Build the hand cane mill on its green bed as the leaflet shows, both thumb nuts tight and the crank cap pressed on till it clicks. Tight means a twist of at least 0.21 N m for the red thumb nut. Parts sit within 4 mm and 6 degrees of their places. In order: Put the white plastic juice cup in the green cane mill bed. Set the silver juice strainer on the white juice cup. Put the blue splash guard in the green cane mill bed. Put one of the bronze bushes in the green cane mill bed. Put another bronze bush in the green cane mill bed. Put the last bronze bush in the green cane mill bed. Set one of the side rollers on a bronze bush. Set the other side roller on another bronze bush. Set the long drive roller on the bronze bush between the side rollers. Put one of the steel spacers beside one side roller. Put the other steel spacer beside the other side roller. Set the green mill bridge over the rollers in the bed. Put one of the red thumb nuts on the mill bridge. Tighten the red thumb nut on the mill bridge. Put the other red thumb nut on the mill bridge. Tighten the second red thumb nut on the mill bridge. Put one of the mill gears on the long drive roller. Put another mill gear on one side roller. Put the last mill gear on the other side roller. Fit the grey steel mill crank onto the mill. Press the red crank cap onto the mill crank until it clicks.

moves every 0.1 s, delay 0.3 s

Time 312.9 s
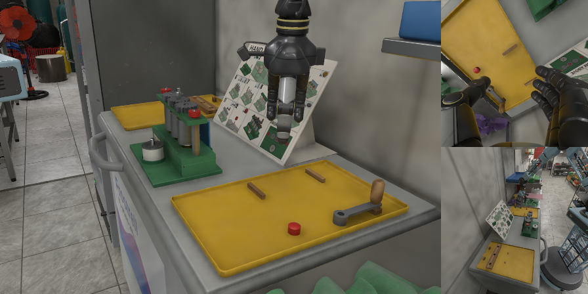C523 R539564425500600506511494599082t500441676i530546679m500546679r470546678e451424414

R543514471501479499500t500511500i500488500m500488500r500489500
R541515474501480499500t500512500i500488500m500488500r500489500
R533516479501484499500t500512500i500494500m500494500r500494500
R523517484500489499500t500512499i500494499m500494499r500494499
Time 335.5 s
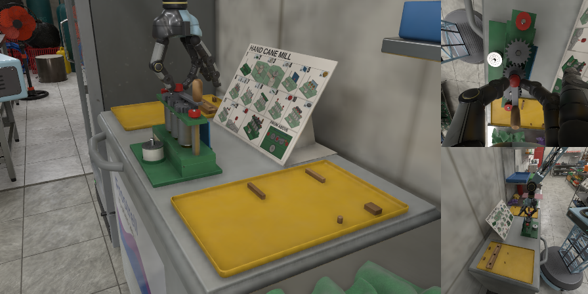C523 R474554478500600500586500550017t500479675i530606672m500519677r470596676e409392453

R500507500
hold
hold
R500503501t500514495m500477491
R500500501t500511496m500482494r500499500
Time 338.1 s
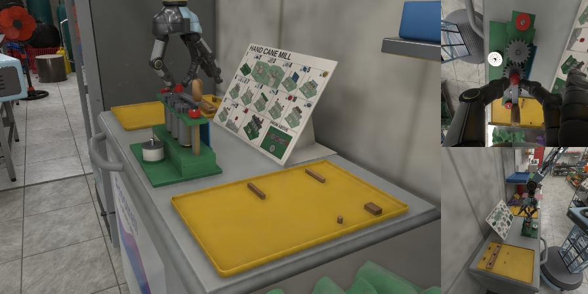C523 R474552478500600500587500550017t500479675i530610669m500519677r470600674e408392453

R500489500t500488501m500512501r500516489
R499481500t500487501i500512490m500512501r500515489
R499469500t500487500i500513489m500512500r500510492
R498459499t500487500m500511500r500507495
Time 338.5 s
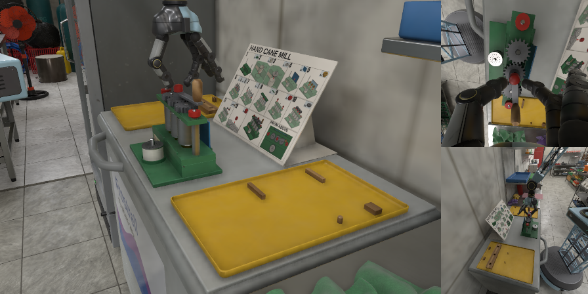C523 R474551478500600500587500550031t500472675i530612668m500527677r470608670e407391453

R491455496m500508500
R483460492i500503497
R479474490i500503497
R480488491i500503497
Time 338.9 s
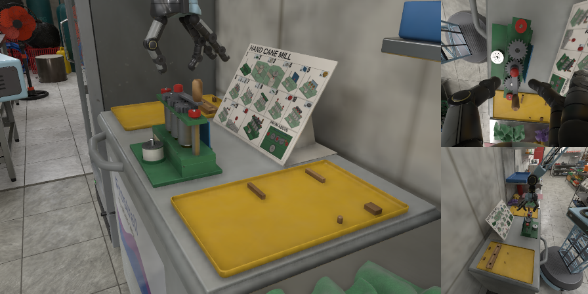C523 R473536478501600500587500550063t500456676i530619662m500542678r470624658e393386448

R488497495i500503497
hold
R500500500
Ri500506495
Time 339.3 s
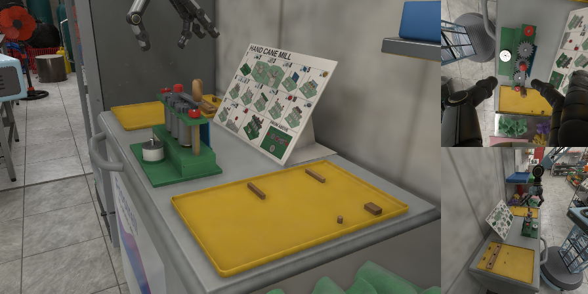C523 R465527475501600500587500550069t500453676i530617664m500545678r470624657e382383444

Ri500506495
hold
Ri500505496
Ri500505496
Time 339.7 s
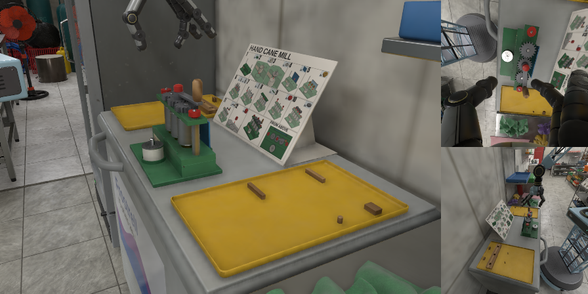C523 R465527474500600500587500550069t500453676i530617664m500545678r470624657e382383444

Ri500505496
Ri500504496
hold
Ri500503497
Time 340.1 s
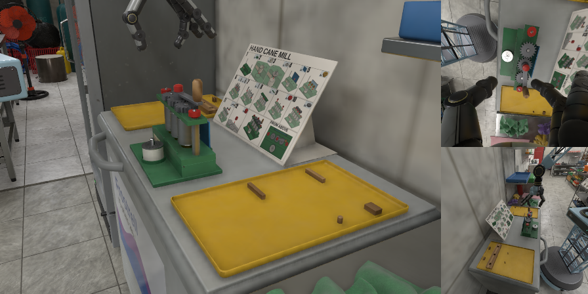C523 R465527474500600500587500550069t500453676i530622660m500545678r470624657e383383444

Ri500505496
hold
Ri500502498
hold
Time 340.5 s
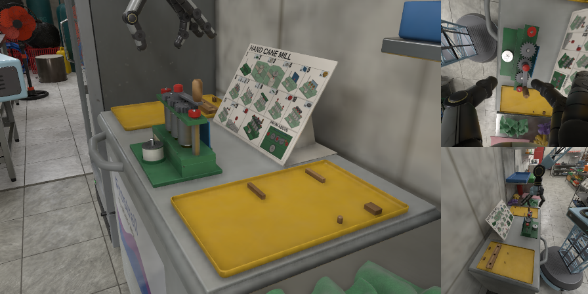C523 R465527474500600500587500550069t500453676i530621660m500545678r470624657e383383444

hold
hold
hold
hold
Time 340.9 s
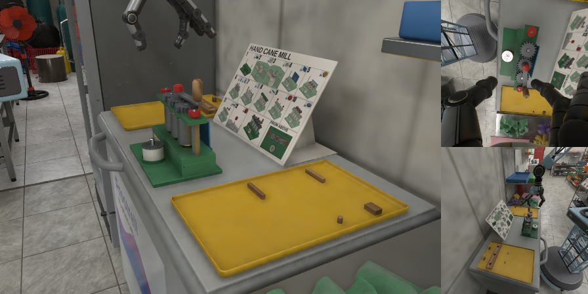C523 R465527474500600500587500550069t500453676i530625657m500545678r470624657e383383444

hold
hold
hold
hold
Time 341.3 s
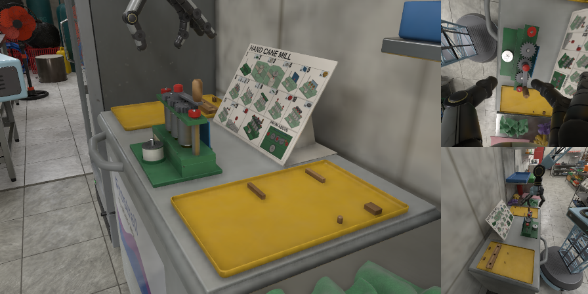C523 R465527474500600500587500550069t500453676i530625657m500545678r470624657e383383444

done
